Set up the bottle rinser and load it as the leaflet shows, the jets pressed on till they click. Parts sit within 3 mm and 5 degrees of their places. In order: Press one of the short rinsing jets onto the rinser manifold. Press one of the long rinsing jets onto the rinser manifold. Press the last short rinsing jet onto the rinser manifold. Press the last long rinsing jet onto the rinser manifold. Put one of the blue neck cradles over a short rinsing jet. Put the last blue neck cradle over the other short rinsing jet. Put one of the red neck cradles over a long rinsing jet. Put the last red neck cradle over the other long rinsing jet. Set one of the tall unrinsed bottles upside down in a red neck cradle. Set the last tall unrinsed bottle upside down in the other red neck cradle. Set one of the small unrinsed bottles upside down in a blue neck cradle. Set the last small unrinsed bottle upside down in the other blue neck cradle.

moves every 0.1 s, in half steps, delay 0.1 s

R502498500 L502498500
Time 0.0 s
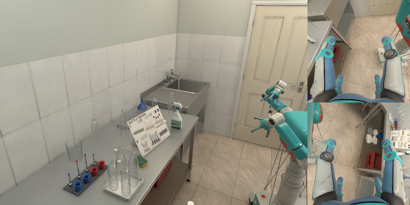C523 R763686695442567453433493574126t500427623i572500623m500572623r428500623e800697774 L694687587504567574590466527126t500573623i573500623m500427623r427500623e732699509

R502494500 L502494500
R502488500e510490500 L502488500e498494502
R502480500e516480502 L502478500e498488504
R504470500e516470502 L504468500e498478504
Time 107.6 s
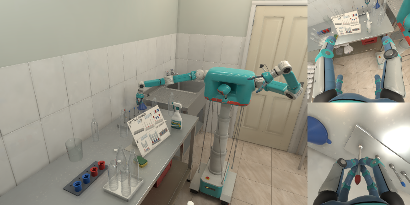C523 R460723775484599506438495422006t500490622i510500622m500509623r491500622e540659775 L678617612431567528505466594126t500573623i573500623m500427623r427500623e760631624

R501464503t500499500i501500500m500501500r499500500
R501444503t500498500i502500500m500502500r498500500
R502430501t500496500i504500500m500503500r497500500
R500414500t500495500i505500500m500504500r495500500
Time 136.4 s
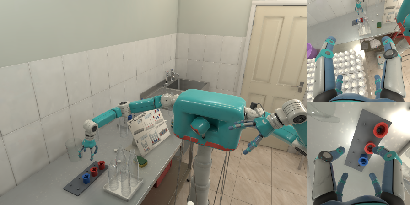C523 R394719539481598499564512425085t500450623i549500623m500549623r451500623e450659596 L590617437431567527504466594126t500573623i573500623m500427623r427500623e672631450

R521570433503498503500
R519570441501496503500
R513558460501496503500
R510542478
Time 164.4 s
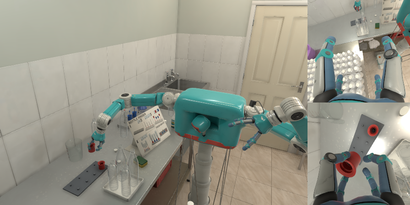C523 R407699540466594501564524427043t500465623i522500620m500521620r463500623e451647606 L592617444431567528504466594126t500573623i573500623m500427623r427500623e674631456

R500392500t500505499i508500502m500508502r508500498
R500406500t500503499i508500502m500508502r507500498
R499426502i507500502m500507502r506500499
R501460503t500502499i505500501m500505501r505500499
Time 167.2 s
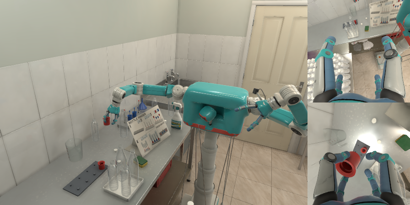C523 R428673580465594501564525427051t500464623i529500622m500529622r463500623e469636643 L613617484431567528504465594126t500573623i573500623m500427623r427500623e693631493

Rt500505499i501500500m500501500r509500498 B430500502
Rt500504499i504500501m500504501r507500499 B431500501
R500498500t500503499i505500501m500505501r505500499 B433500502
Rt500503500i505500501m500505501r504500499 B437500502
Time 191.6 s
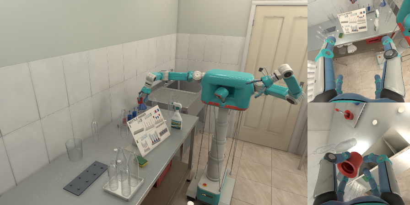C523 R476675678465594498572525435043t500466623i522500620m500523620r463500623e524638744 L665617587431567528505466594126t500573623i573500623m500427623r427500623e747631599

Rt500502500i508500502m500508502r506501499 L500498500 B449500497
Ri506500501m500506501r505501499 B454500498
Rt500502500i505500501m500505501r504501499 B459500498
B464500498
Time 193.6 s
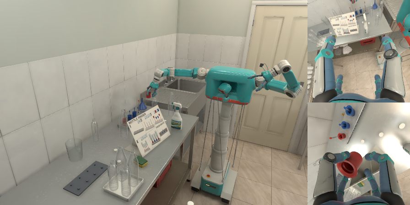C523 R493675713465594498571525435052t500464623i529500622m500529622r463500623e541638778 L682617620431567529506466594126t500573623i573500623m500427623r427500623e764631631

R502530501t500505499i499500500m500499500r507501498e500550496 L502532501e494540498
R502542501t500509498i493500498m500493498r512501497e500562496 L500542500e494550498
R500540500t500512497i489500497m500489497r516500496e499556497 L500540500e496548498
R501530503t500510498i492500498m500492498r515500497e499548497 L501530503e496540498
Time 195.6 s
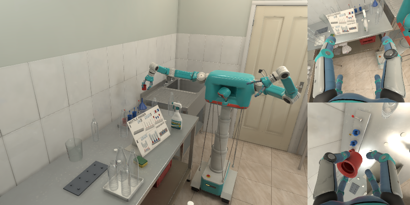C523 R480665740464593506552525419054t500464623i532500622m500532622r463500623e543641787 L682628620431567529506466594126t500573623i573500623m500427623r427500623e762643630

R456510594499522502500t500510498i491500498m500491498r515500497
R459526593499520502500t500508498i495500499m500495498r512500497
R464550582499518502500t500505499i501500500m500501500r509500498
R469568569499518502500t500503499i505500501m500505501r506500499
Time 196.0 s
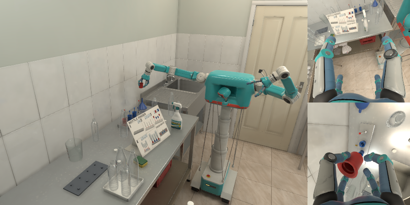C523 R471668760465593510539525411046t500465623i525500621m500525620r464500623e545638795 L682628620431567529505466594126t500573623i573500623m500427623r427500623e762643630

R478584554499516502500t500502500i506500502m500506502r505500499
R484594539499512502500t500502500i506500502m500506502r504500500e507514520
R490596528499508502500 L499498502
R494592519500506500500t500504499i501500500m500501500r505500499
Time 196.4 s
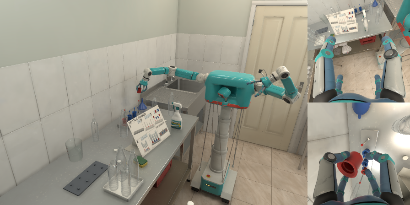C523 R467687770465593513530524408054t500464623i531500623m500531623r463500623e547640800 L682628620431567529505466594126t500573623i573500623m500427623r427500623e762644630

R498578510500504500500i499500499m500498499r507500498
R501558503t500505499i498500499
R502530501t500505499i497500499m500497499r508500498
Rt500506498i497500499m500497499r509500498
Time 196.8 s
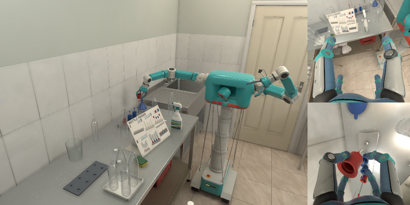C523 R466703772465593514528524407053t500464623i531500622m500530622r463500623e547646801 L682628620431567529505466594126t500573623i573500623m500427623r427500623e762644630

Rt500506499
Ri499500500m500499500r508500499
Rt500505499
Rt500504500i501500501m500501501r507500499
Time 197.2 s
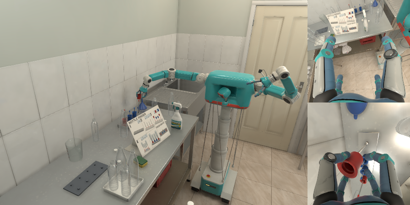C523 R466703772465593514528524407050t500465623i528500621m500528621r463500623e547647801 L682628620431567529505466594126t500573623i573500623m500427623r427500623e762644630

Rt500503500i503500501m500503501r505500499
Rt500502500i504500501m500504501r504500499
Ri504500501m500504501r503500500
Rt500501499m500504500
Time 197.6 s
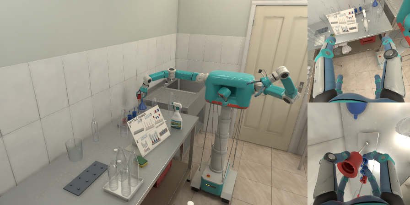C523 R466703772465593514528524407053t500464623i531500622m500531622r463500623e547647801 L682628620431567529505466594126t500573623i573500623m500427623r427500623e762644630

Rt500502499m500502500
Rt500503499i499500499m500499499r506500498
R499502502t500508498i493500498m500493498r511500497
R498518506499502502500t500512497i487500496m500487496r517500495
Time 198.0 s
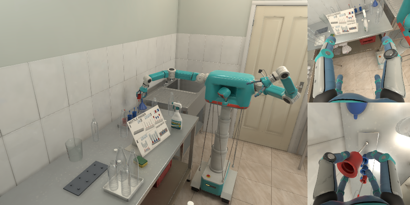C523 R466703772465593514528524407056t500464623i533500623m500533622r463500623e547647801 L682628620431567529505466594126t500573623i573500623m500427623r427500623e762644630

R495540507t500512497m500488497r517500496
R498560506499500502500t500509498i495500499m500495499r514500497
R499570502t500506499i503500501m500503501r510500498
R502576501t500504500i508500503m500507503r507500499
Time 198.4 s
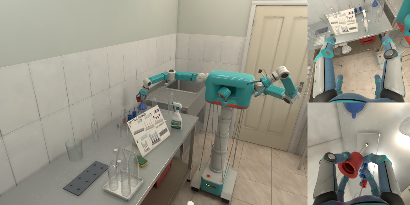C523 R465711773464593513527524407042t500466622i521500619m500521619r464500623e546651801 L682628620431567529505466594126t500573623i573500623m500427623r427500623e762644630

R502576501t500502500i508500502m500508503r505500499
R502576501t500502500i507500502m500507502r504500500
R502572501i505500501m500506501r503500500
R500562500t500502500i504500501r502500500
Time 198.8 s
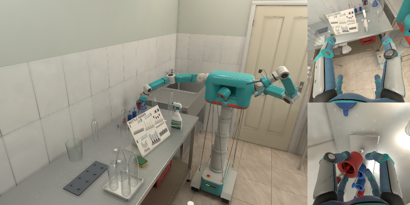C523 R465728773464593513527524407052t500464623i529500622m500529622r463500623e546661799 L682628620431567529505466594126t500573623i573500623m500427623r427500623e762644630

R500548500t500501499i503500500m500503500
R502534501t500502499i501500500m500501500r504500499
R502524501t500504499i498500499m500498499r507500498
R501518503t500508498i492500498m500492498r512500497
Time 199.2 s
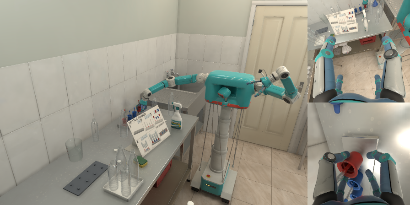C523 R465740772464592513527523407056t500464623i533500623m500533623r463500623e547669796 L682628620431567529505466594126t500573623i573500623m500427623r427500623e762644630

R502518501t500512497i487500496m500486496r517499495
R502516501m500489497
R502512501t500507499i498500500m500497500r512499498
R502506501t500505499i505500502m500505502r509499498
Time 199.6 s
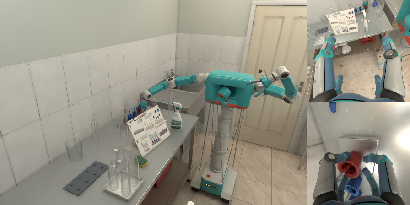C523 R465744773464592513527524407043t500466622i522500619m500522619r464500623e547671794 L682628620431567529505466594126t500573623i573500623m500427623r427500623e762644630

Rt500503499i508500502m500508502r506499499
Rt500502500i508500502m500508502r505499499
Rt500502500i506500502m500507502r504499500
Rt500501500i502500501m500502501r503500500
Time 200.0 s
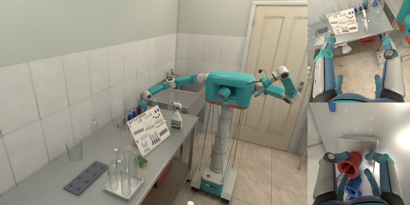C523 R465744773464592513527524407051t500464623i529500622m500529622r463500623e547672794 L682628620431567529505466594126t500573623i573500623m500427623r427500623e762644630

Rt500501500i497500499m500497499r501500500
Rt500499500i497500499m500497499r499500500
Rt500498500i500500499m500499499r498500500
Rt500497500i503500500m500502500r497500500
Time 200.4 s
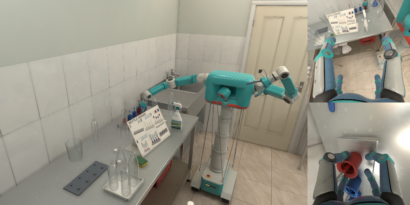C523 R465745772464592513527524407052t500464623i529500622m500529622r462500623e547672794 L682628620431567529505466594126t500573623i573500623m500427623r427500623e762644630

Rt500494500i509500501m500509501r495500500
Rt500489500i516500501m500517501r490500500
Rt500492500i515500501r493500500
Rm500511501
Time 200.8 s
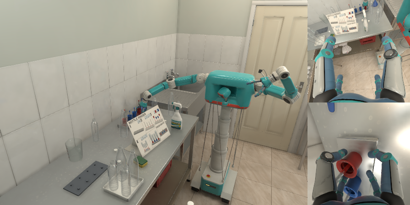C523 R465745772464592513527524407066t500457623i537500622m500536623r456500623e547672794 L682628620431567529505466594126t500573623i573500623m500427623r427500623e762644630

Ri505500500
Rm500503500
Ri502500500
hold
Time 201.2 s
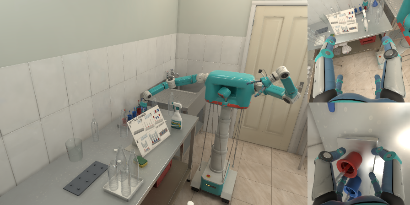C523 R465745772464592513527524407081t500452623i547500623m500547623r452500623e547672794 L682628620431567529505466594126t500573623i573500623m500427623r427500623e762644630

hold
hold
hold
R502492501
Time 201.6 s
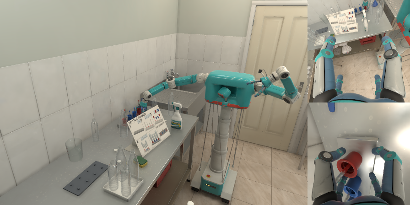C523 R465745772464592513527524407082t500452623i548500623m500548623r452500623e547672794 L682628620431567529505466594126t500573623i573500623m500427623r427500623e762644630

R506478500
R512462498
R517446496
R518430494
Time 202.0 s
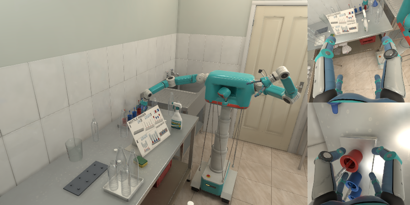C523 R467739772464592513527524407082t500452623i548500623m500548623r452500623e547669797 L682628620431567529505466594126t500573623i573500623m500427623r427500623e762644630

R512410496
R509400499
R504396502
R499396502
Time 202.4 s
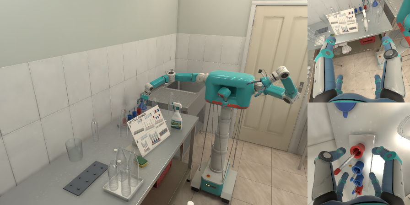C523 R470721771464592513527524407082t500452623i548500623m500548623r452500623e547657803 L682628620431567529505466594126t500573623i573500623m500427623r427500623e762644630

R499396502
R499394502e504436500
R499394502
R499396502
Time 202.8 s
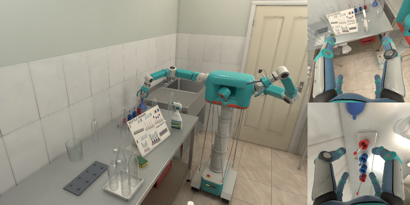C523 R469702771464592513527524407082t500452623i548500623m500548623r452500623e548643804 L682628620431567529505466594126t500573623i573500623m500427623r427500623e762644630

R499398502
R499404502
R501420503
R502442501
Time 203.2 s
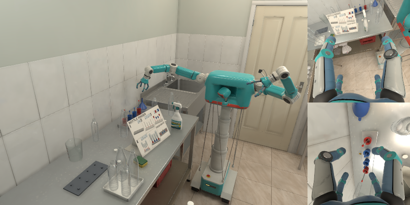C523 R469680771464592513527524407082t500452623i548500623m500548623r452500623e549635803 L682628620431567529505466594126t500573623i573500623m500427623r427500623e762644630

R499472502
R499492502
hold
hold
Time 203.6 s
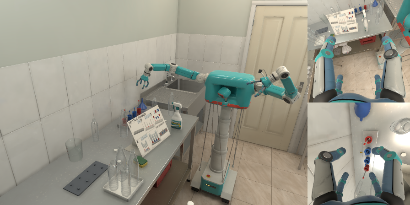C523 R469673771464592514527524407082t500452623i548500623m500548623r452500623e549634802 L682628620431567529505466594126t500573623i573500623m500427623r427500623e762644630

R501498498 B501500499
B506500499
B513500499
L500500496 B521500500
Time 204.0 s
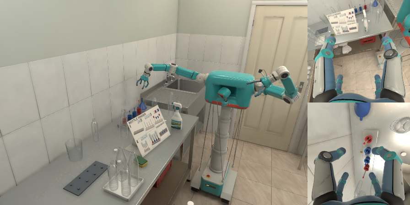C523 R468673770464592513527524407082t500452623i548500623m500548623r452500623e548634801 L681627619431567528506466594126t500573623i573500623m500427623r427500623e762644629

B529500501
B537500503
B544500504
B551500505
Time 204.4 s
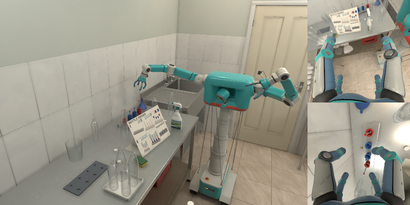C523 R463673761464592514526524407082t500452623i548500623m500548623r452500623e543634791 L675628609431567529506466594126t500573623i573500623m500427623r427500623e756644619

B557501505
B562501506
B565501505
B568501504
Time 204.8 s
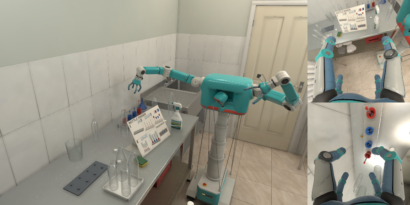C523 R450673735464592514527524407082t500452623i548500623m500548623r452500623e531634770 L663628584431567529505466594126t500573623i573500623m500427623r427500623e745644598

B571502504
B572502504
B573502501
B572502499
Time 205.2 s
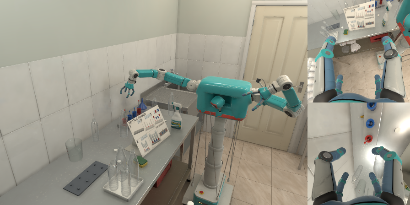C523 R435673706464592513528524407082t500452623i548500623m500548623r452500623e517634741 L650628558431567528504465594126t500573623i573500623m500427623r427500623e732644573

B570502498
B567502497
B564501497
B559501497
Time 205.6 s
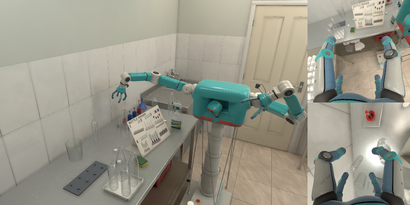C523 R422673678464592513529524407082t500452623i548500623m500548623r452500623e503634714 L638628531431567527504466594126t500573623i573500623m500427623r427500623e720644546

B554501497
B549501497
B542501497
B535501497
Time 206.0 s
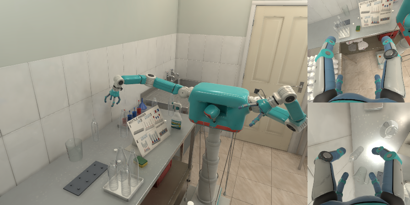C523 R412673657464592513529524407082t500452623i548500623m500548623r452500623e492634693 L628628511431567527503465594126t500573623i573500623m500427623r427500623e709644526

B527501497
B519501496
B510501496
hold
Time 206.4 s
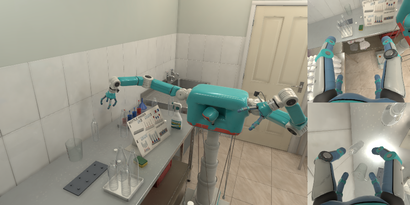C523 R407673648464592513529524407082t500452623i548500623m500548623r452500623e486634681 L623628502431567527503465594126t500573623i573500623m500427623r427500623e704644515

hold
hold
hold
hold
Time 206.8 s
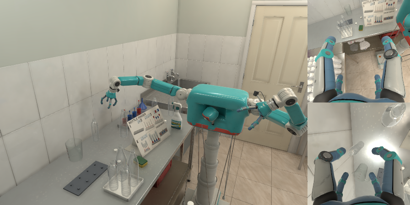C523 R407673650464592513528524407082t500452623i548500623m500548623r452500623e486634681 L623628502431567527504466594126t500573623i573500623m500427623r427500623e703644514

hold
hold
R509480495500494500500t500497500i503500500m500503500r497500500
R518464479500488500500t500488500i512500500m500512500r489500500
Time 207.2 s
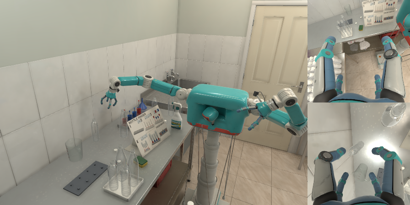C523 R407673649464592513529524407082t500452623i548500623m500548623r452500623e486634681 L623628502431567527504466594126t500573623i573500623m500427623r427500623e703644514

R535464454501480503500t500480500i519500500m500519500r481500500
R552474435501476503500t500485500i517500500m500517500r483500500
R564488423502476505500t500490500
R566498418501476507500
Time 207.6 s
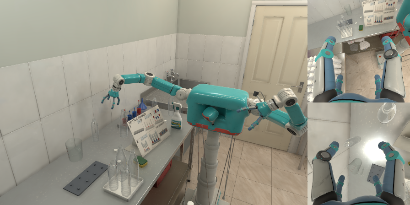C523 R416667638461592508542526413119t500434623i566500623m500566623r434500624e489629683 L623628502431567527504466594126t500573623i573500623m500427623r427500623e703644514

R567508416500478509500t500499500
R567512416502478510500
R567516416502480512500
R565520415501480513500
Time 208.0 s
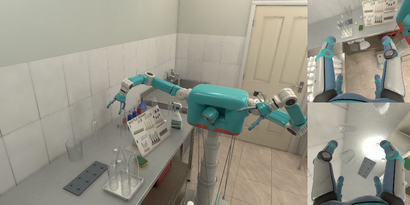C523 R430669620454589503554531421123t500432623i569500623m500568623r432500623e489628683 L623628502431567527504466594126t500573623i573500623m500427623r427500623e703644514

R564522419501480513500
R564524419500480515500
R562528418499482517500
R562532418498482519500
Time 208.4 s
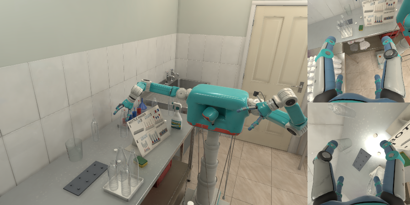C523 R442674604446584497560536429123t500432623i569500623m500569623r432500623e483641676 L623628502431567527504466594126t500573623i573500623m500427623r427500623e703644514

R562532418498484521500
R563534421498484521500
R563538421497484523500
R560540422497484523500
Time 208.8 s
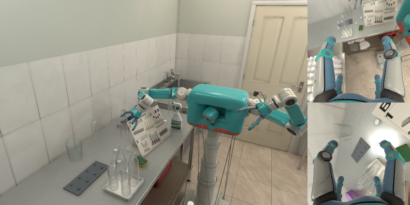C523 R457682584433573487563545437123t500432623i569500623m500568623r432500623e480654662 L623628502431567527504466594126t500573623i573500623m500427623r427500623e703644514

R558542423496484524500
R555544424495484526500
R555548424492484527500
R555550424492484529500
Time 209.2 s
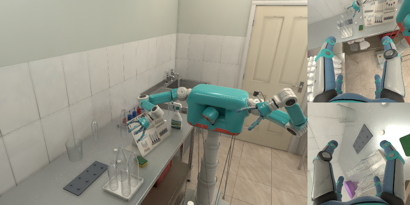C523 R467690568425562478561554442123t500432623i569500623m500568623r432500623e481665647 L623628502431567527504466594126t500573623i573500623m500427623r427500623e703644514

R552554425491486531500
R550556426491486531500
R545562428488486532500
R541566431486486531500
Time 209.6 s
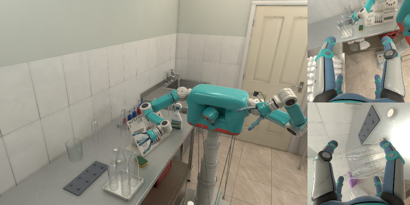C523 R479704549416540464554564445123t500432623i569500623m500568623r432500623e487677632 L623628502431567527504466594126t500573623i573500623m500427623r427500623e703644514

R538574434486488531500
R531578439486488533500
R519584447486488531500
R509584458488490528500
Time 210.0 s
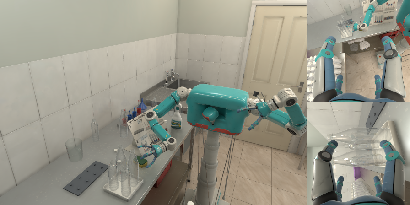C523 R485718537413519455544569443123t500432623i569500623m500568623r432500623e498689621 L623628502431567527504466594126t500573623i573500623m500427623r427500623e703644514

R500568474489494519500
R497548488493496512500
R494524498
hold
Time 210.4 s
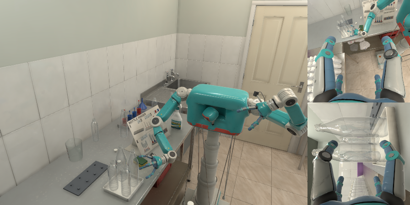C523 R486733530414502450537571440123t500432623i569500623m500568623r432500623e508697615 L623628502431567527504466594126t500573623i573500623m500427623r427500623e703644514

hold
hold
hold
R482496490
